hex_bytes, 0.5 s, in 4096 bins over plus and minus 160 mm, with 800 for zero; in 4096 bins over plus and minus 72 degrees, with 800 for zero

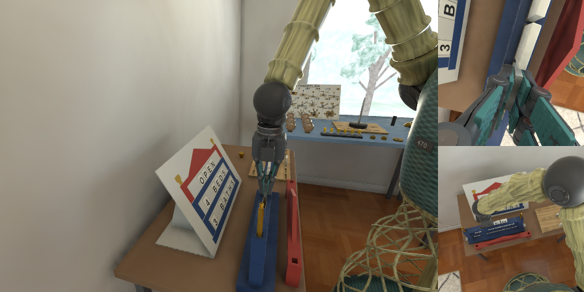R 124 324 490, 1 100 1, 96 -1 -28, 7. Camera 515, -1 39 92, 100 2 0

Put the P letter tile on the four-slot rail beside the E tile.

801800811800800800BAD
